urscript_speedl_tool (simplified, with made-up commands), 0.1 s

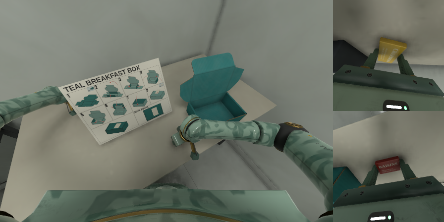R 68 536 207, -12 97 19, -89 -2 -46, 59. L -500 533 469, 1 81 58, -100 1 1, 53. Base. Head 0 54. Camera 551, 0 81 58, 100 0 0

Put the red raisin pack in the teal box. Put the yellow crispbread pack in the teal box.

right: speedl(in_tool([-0.050, -0.005, -0.225, 0.07, 0.00, 0.25]), a=5)
right: rq_move(131)
left: speedl(in_tool([-0.117, 0.009, -0.165, 0.01, 0.52, -0.02]), a=5)
left: rq_move(143)
set_base([0.000, 0.000, 0.00])
set_head([0.00, 0.00])
